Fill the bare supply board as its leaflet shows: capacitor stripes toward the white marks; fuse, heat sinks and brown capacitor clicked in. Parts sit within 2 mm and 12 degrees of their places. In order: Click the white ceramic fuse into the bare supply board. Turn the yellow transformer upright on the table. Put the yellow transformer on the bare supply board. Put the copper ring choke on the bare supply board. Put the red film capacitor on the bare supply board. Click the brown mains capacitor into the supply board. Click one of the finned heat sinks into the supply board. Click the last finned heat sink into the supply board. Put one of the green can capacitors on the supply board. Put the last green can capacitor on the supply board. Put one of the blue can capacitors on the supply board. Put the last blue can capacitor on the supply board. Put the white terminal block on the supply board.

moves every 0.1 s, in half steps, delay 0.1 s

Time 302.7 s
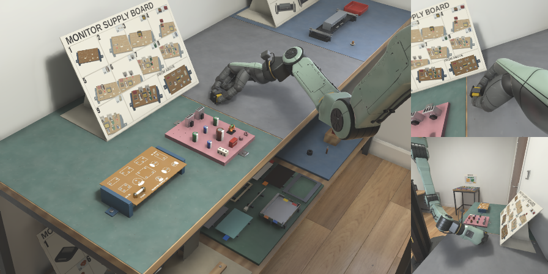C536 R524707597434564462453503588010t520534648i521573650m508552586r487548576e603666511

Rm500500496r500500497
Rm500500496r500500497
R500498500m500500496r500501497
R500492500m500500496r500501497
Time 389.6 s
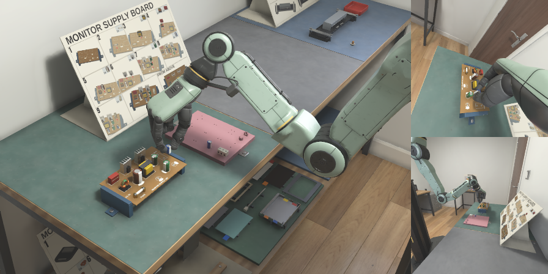C536 R489684495498600499411498455000t519544649i521571650m508554576r487551567e582670482

R481522459
R490534479
R496540493
R500532500
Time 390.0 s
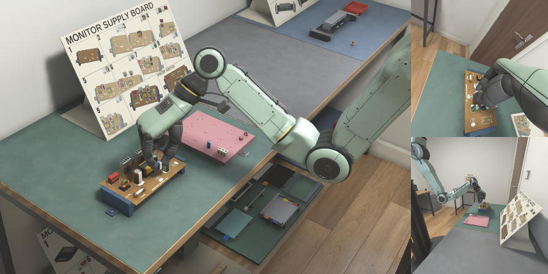C536 R486691489498600499411497455000t519544649i521571650m508554576r487551567e584672479

R501520501
R500510500
hold
hold
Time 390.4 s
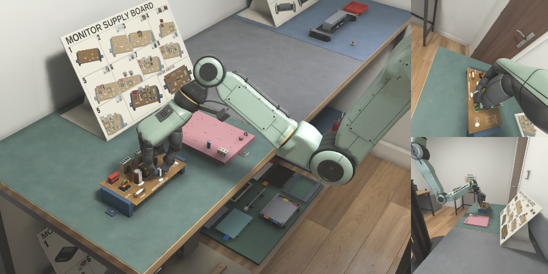C536 R486694489497600498411497455000t519544649i521571650m508554576r487551567e585672478

hold
R503502500501502501500
R506502500501504501500
R503502500
R500504500
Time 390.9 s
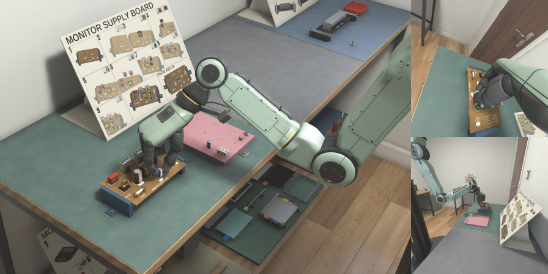C536 R487694489497600499410497456000t519544649i521571650m508554576r487551567e586673477

R497506500
R497506500
R499506501
R500506500
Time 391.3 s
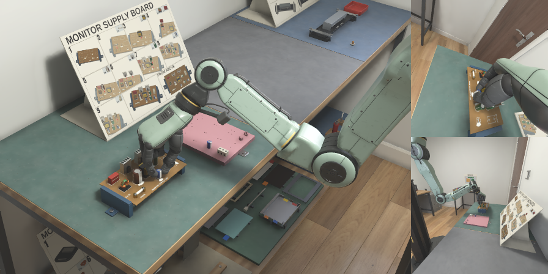C536 R486695489497600499410497456000t519544649i521571650m508554576r487551567e586673477

hold
Rt502506498i501494499
hold
hold
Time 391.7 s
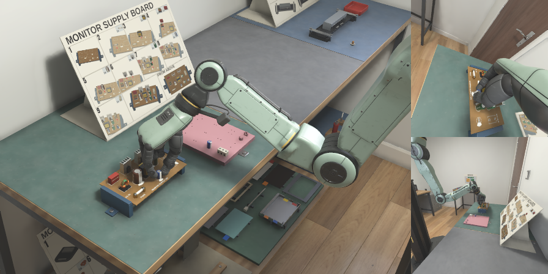C536 R486696489497600499410497456000t520545648i521572650m508554576r487551567e587673477

R500506500
R500510500t501505499i501495499
Rt500502500i500498500
R500500500t500499500i500501500
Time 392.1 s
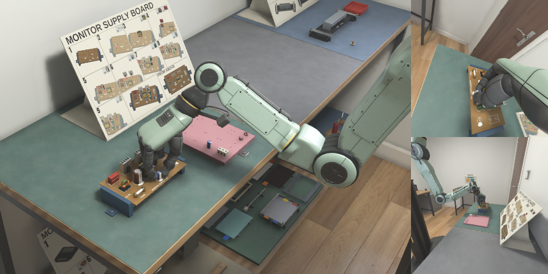C536 R486697489497600499410497456000t520545648i522572650m508554576r487551567e587673477

R500500500
Rt500499500i500501500
Rt500499500i500501500
Rt500497500i499503500
hold
Rt500496500m500499503r500499503
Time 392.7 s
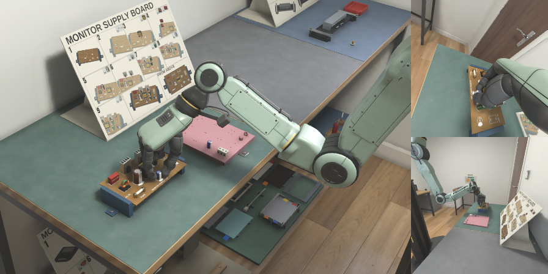C536 R487697489497600499410497456004t520542649i521575650m508554576r487551567e587673477

R500496500i500499500m500500505r500497507
R500488500m500497507r500497508
R500476500t500498500i500500499m500499508r500498507
R501464501i500501500m500500505r500500505
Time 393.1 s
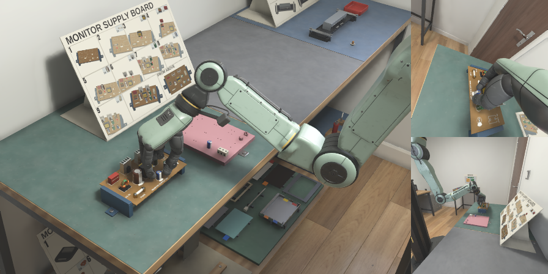C536 R486695489497600499410497456006t520539649i521575650m508551582r487548575e586672478

R503458503500504500500m500501505r500500504
R506462508500512500500
R510474513500518500500
R514488517500524500500m499501502
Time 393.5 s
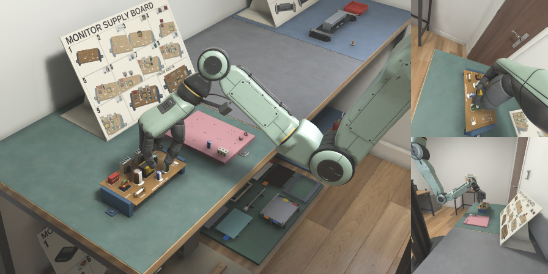C536 R487687491496600499408496462008t520537649i521576650m508552588r487548579e585672478

R517496523501532499500
R520500525500536497500
R520500525500536500500
R519502527500536500500
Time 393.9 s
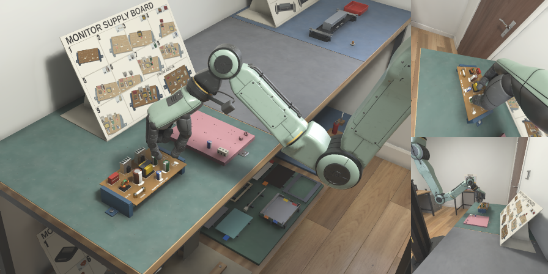C536 R491686496497600500401497485008t520537649i521576650m508553589r487548580e591674476

R520500525500536500500
R520500525500536500500
R520500525501536499500
R519500527501536499500
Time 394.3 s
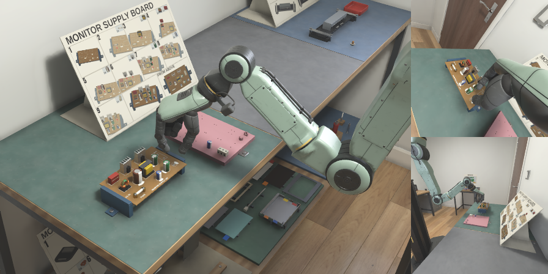C536 R496686502497600500401497513008t520537649i521576650m508553589r487548580e596675474

R519502527501536499500
R519500527503536500500
R520500525501536501500
R520500525500536500500
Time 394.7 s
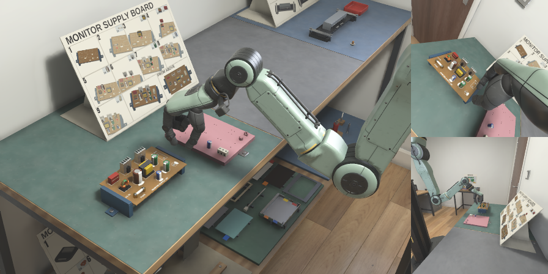C536 R500686508497600501408497540008t520537649i521576650m508553589r487548580e599676472

R520500525501536499500
R519500527501536499500
R519500527500536500500
R520500525500536500500
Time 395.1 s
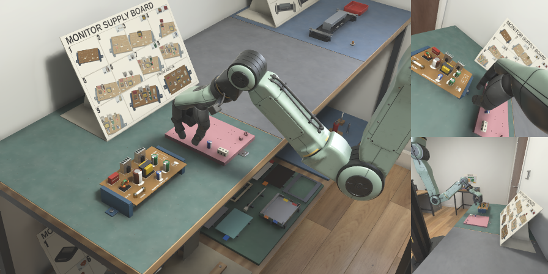C536 R504686514497600502423497564008t520537649i521576650m508553589r487548580e600676471

R520500525501536499500
R520500525501536499500
R519500527501536499500
R519500527500536500500
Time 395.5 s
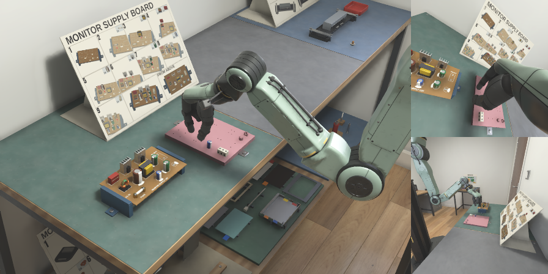C536 R509686519498600503444497583008t520537649i521576650m508553589r487548580e599676471

R519500527500536500500
R519502527501536499500
R520508525500536497500
R520518525501536499500
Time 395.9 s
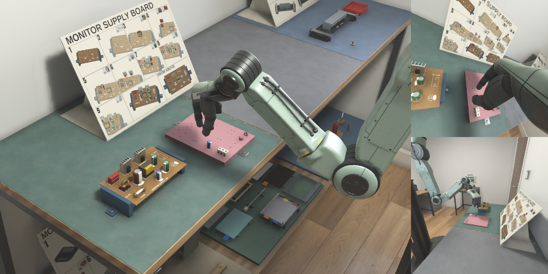C536 R512686525498600503465497594008t520537649i521576650m508553589r487548580e597676472

R517530525501534499500
R516538521500530500500
R511536517500524500500
R509526511500514500500
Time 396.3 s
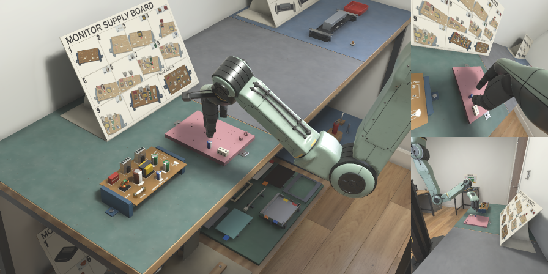C536 R517693531499600503493497600008t520537649i521576650m508553589r487548580e596675472

R504514504500508500500
hold
R500500500
hold
